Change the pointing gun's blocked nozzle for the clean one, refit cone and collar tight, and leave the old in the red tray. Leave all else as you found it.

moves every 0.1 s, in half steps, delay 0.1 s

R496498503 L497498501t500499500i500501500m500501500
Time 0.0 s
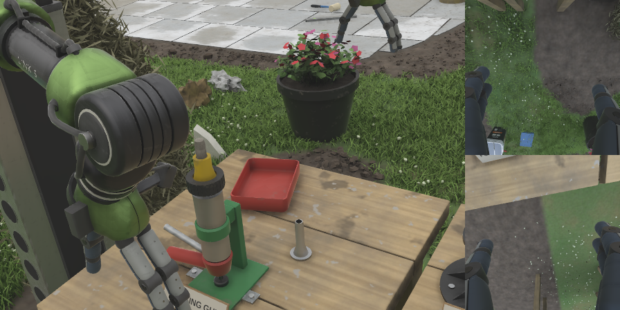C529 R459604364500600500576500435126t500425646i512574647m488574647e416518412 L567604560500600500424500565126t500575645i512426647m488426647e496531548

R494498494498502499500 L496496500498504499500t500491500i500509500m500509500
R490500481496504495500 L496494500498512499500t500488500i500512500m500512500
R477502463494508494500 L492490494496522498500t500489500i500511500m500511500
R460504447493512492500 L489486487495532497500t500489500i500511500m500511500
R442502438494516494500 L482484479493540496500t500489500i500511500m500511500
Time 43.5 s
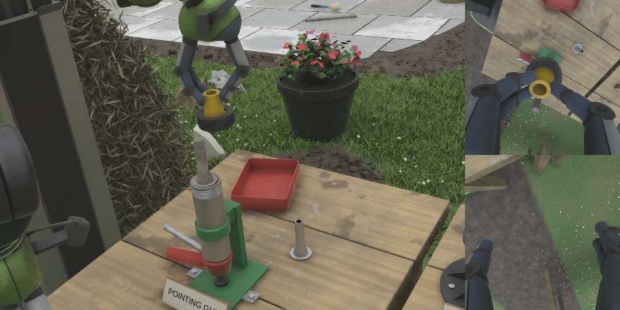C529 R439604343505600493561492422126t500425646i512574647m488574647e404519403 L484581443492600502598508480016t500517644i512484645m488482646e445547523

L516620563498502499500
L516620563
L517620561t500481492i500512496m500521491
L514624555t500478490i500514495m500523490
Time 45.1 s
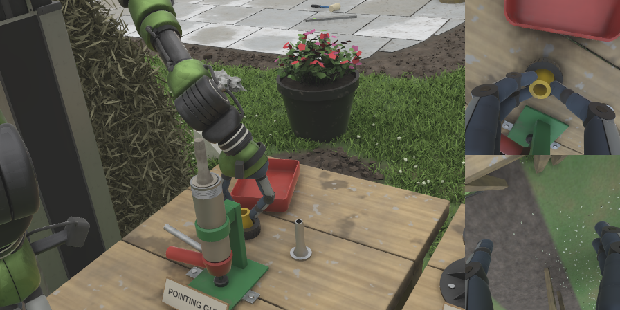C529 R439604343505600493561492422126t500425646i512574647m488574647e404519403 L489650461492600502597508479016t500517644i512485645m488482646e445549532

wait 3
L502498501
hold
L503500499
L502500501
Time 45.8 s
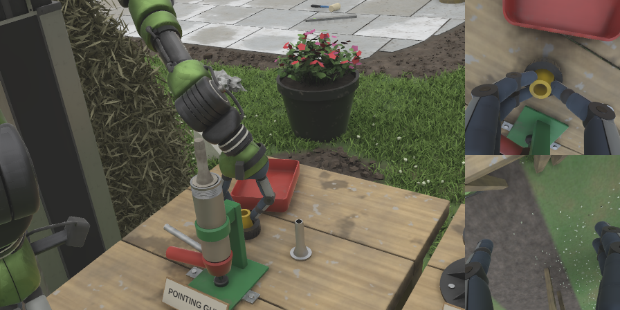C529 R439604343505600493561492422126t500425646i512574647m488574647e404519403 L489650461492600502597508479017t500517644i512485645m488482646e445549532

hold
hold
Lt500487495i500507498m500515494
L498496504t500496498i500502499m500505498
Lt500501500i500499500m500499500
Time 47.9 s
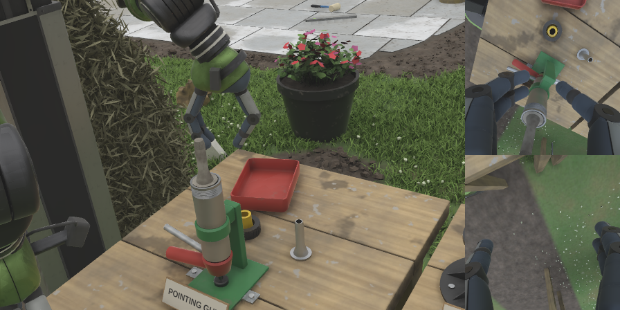C529 R439604343505600493561492422126t500425646i512574647m488574647e404519403 L484597443491600501598509480033t500526645i512476647m488475647e444548528

L474412416
L474442416
L475466428502498501500
L483484455
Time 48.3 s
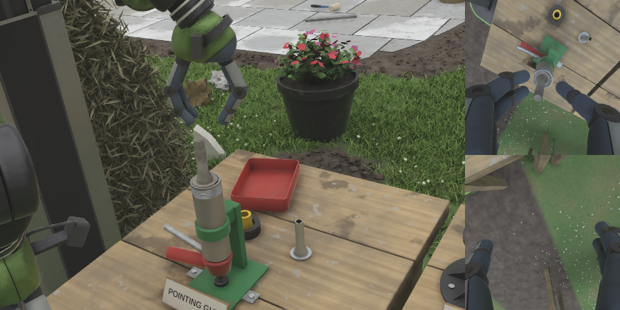C529 R439604343505600493561492422126t500425646i512574647m488574647e404519403 L480582430490600502598510480033t500526645i512476647m488475647e447544514

hold
hold
L501498503
hold
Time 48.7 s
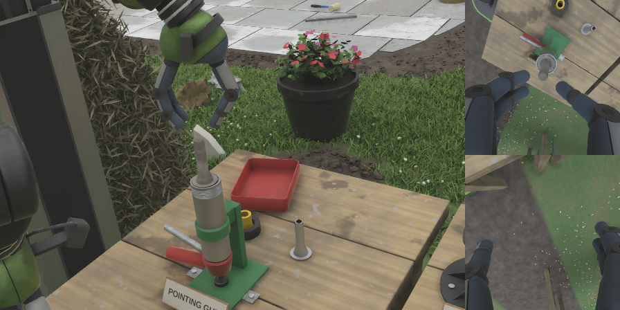C529 R439605343505600493561492422126t500425646i512574647m488574647e404519403 L478580424490599503598510481033t500526645i512476647m488475647e447542508

hold
L499516502t500499500i500501500m500501500
L499532502t500494499i500505499m500504499
L499550502t500499500i500501500m500501500
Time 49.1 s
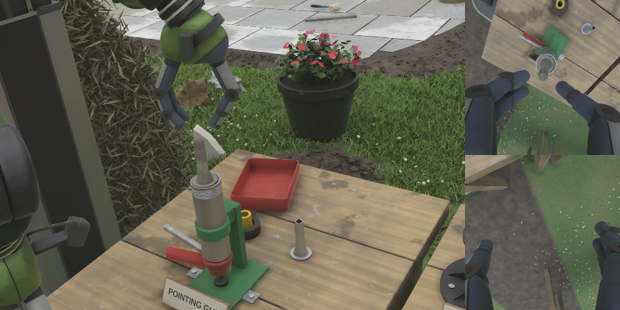C529 R439604343505600493561492422126t500425646i512574647m488574647e404519403 L478581424490599502598510481033t500526645i512476647m488475647e447542508

L501558503t500495499i500504499m500504499
L501554503t500498500i500502500m500502500
L500542504t500496500i500504500m500504500
L500524504t500497501i500504501m500503501
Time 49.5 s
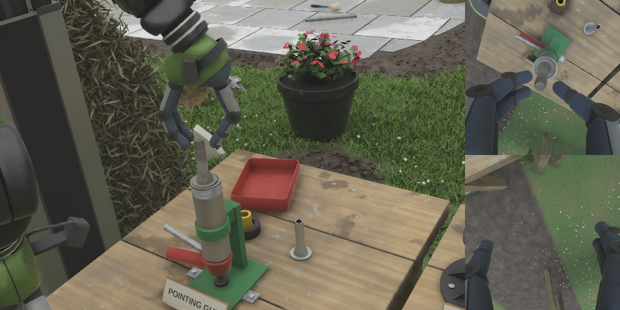C529 R439604343505600493561492422126t500425646i512574647m488574647e404519403 L478590424490599503598510481025t500521645i512479646m488479646e447542510

Lt500497501m500504501
Lt500496500i500505500m500504500
Lt500495500i500506500m500505500
Lt500495500i500506500m500505500
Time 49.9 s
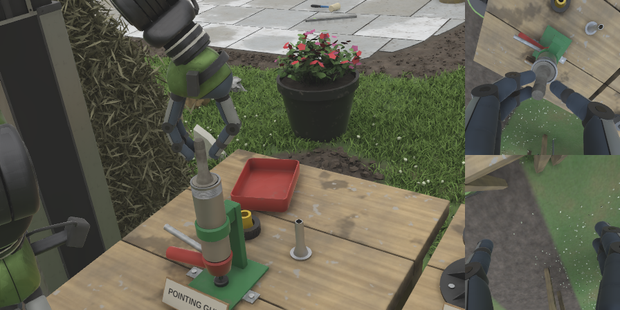C529 R439604343505600493561492422126t500425646i512574647m488574647e404519403 L478593424490599503598510481017t500518646i512483647m488483647e447542510

Lt500495500i500505500m500505500
Lt500495500i500506500m500505500
Lt500499500i500501500m500501500
Lt500494498i500504498m500505498
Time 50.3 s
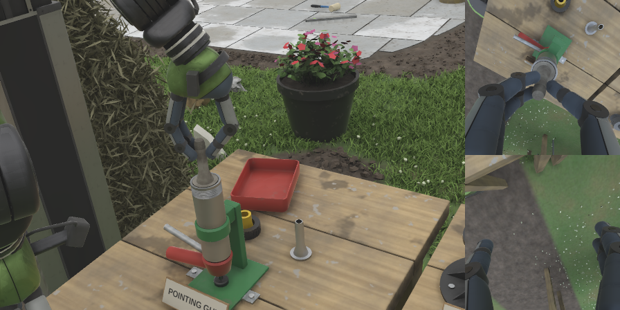C529 R439604343505600493561492422126t500425646i512574647m488574647e404519403 L478593424490599502598510481007t500513646i512489647m488487647e447542510

Lt500489495i500508496m500509496
L499492502t500486493i500511495m500511495
L499478502
L502470510i500511495m500512495
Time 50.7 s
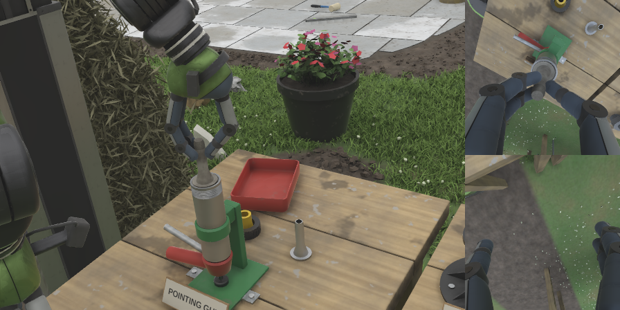C529 R439604343505600493561492422126t500425646i512574647m488574647e404519403 L478593424490599503598510481004t500511645i512490646m488488647e447542510

L507472526i500511496
L515482553500502500500
L527492582
L535504609
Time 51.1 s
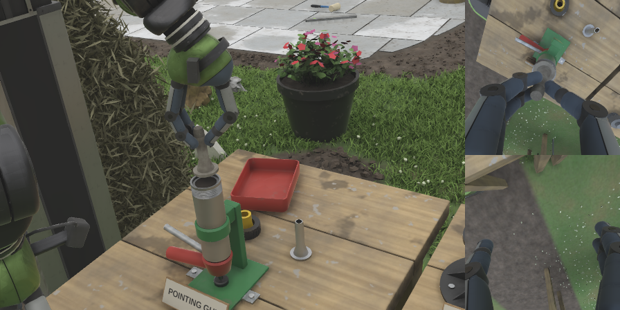C529 R439605343505600493561492422126t500425646i512574647m488574647e404519403 L480588428490599502598510481003t500510644i512491646m488488646e446545516

L539520623500502500500
L540540625
L538560620500502500500
L535576614500502500500
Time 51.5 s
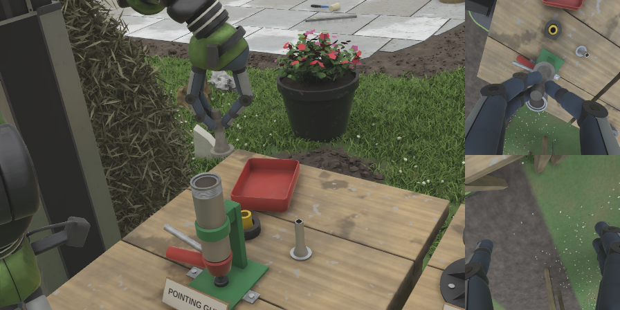C529 R439604343505600493561492422126t500425646i512574647m488574647e404519403 L485591445490599502597510480003t500510644i512491646m488488646e445548528

L533586608
L534590606500502500500
L532592605500502500500
L532592605
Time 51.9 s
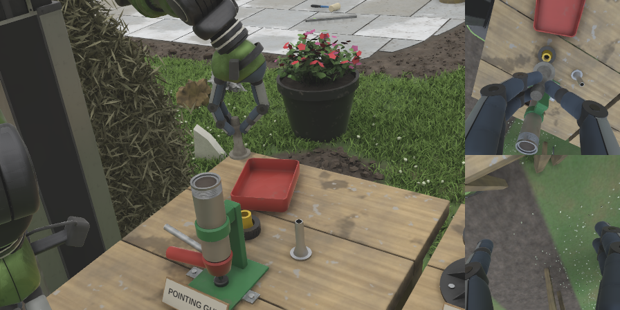C529 R439604343505600493561492422126t500425646i512574647m488574647e404519403 L491605463490599502597511479003t500510644i512491646m488488646e440550543

L532592605500502500500
L532592605
L532590603499502497500
L526578591499502497500
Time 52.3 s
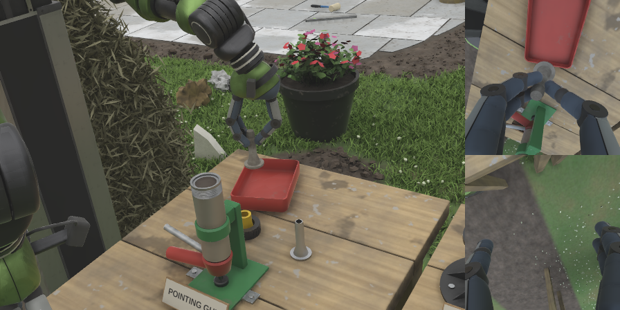C529 R439604343505600493561492422126t500425646i512574647m488574647e404518403 L498623483489599503597511478003t500510644i512491646m488488646e433550553

L521560572
L513538548
L507520526
hold
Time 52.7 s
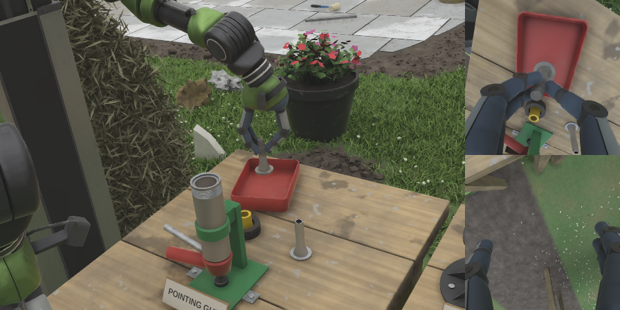C529 R439604343505600493561492422126t500425646i512574647m488574647e404518403 L501633494490599502597511477003t500510644i512491646m488488646e430550555

L500502504
hold
hold
L499516502
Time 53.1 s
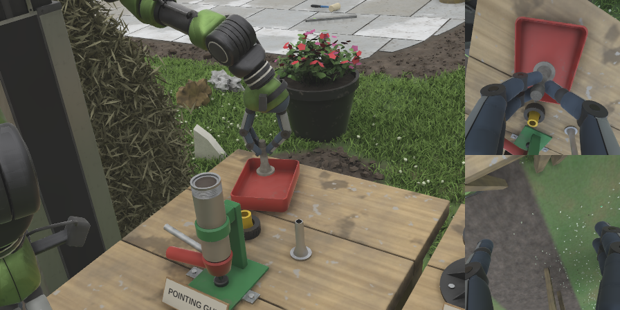C529 R439604343505600493561492422126t500425646i512574647m488574647e404518403 L501633495490599502597510477003t500510644i512491646m488488646e430550555

L499534502
L499550502
L499552502
L499544502
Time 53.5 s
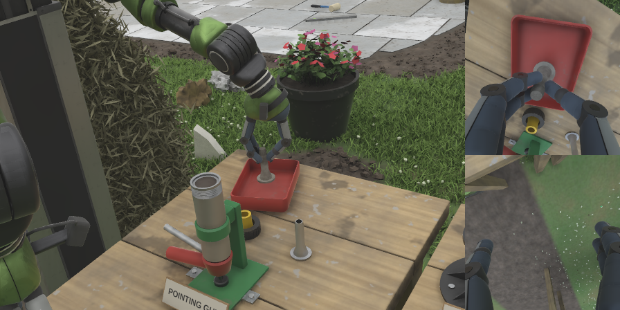C529 R439604343505600493561492422126t500425646i512574647m488574647e404518403 L501639495490599502597510477003t500510644i512491646m488488646e431550554

L497534501t500489496m500513495
L497520501
hold
hold
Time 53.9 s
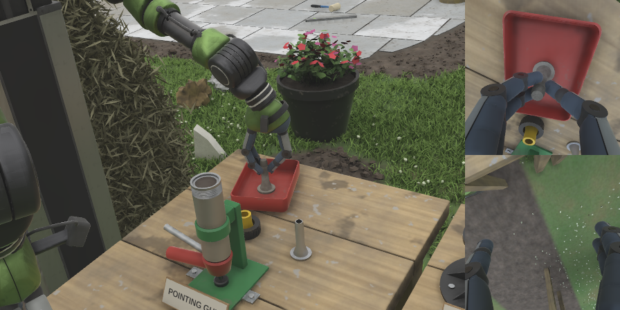C529 R439604343505600493561492422126t500425646i512574647m488574647e404518403 L501645495490599502597510477003t500511645i512492646m488489646e433550552

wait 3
Lt500494498i500505498m500506498
L501498503t500501500i500501500m500501500
Lt500502500i500498500m500499500
L498496504t500503500i500497500m500497500
L499492502t500503500i500496500m500496500
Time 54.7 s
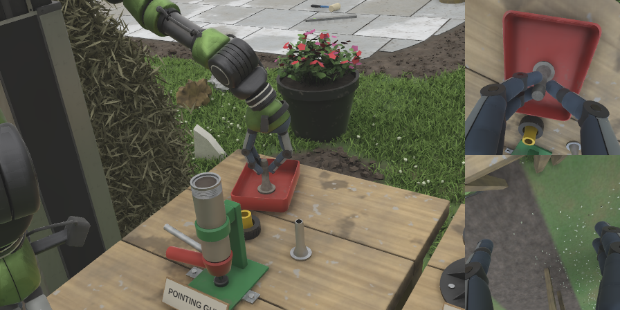C529 R439604343505600493561492422126t500425646i512574647m488574647e404518403 L501645495490599502597510477008t500513645i512490647m488487647e433550552

L499482502t500508500i500490500m500492500
L499458502500502500500t500512500i500485500m500488499
L499438502500506500500i500488500m500491500
L500432491500508500500i500493500m500495500
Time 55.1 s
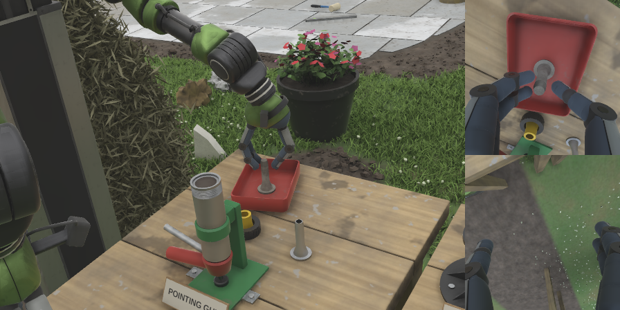C529 R439604343505600493561492422126t500425646i512574647m488574647e404518403 L501641495490599502597510476027t500523645i512479647m488478647e432550553

L504442480500510500500
L510462451500512500500
L518480423500516500500
L523490397500518500500
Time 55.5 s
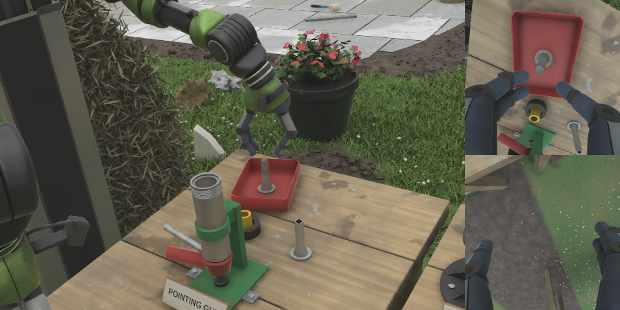C529 R439604343505600493561492422126t500425646i512574647m488574647e404518403 L502632490491600503595510471034t500526645i512475647m488475647e432550554

L526494383500522500500
L528496375499522502500
L527496372499524502500
L528494370499522502500
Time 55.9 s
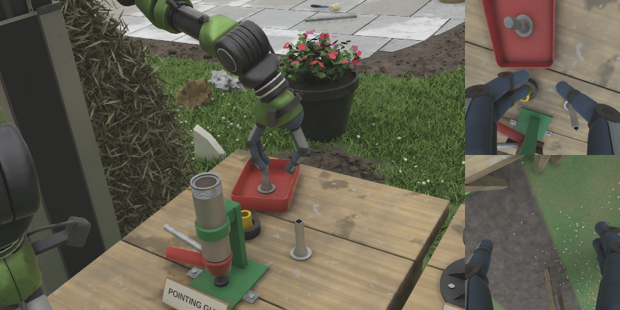C529 R439604343505600493561492422126t500425646i512574647m488574647e404518403 L507631470491599505591511459034t500526645i512475647m488475647e442550542

L527494372498524499500
L525494380498522499500
L523498392498520499500
L517508421498516499500
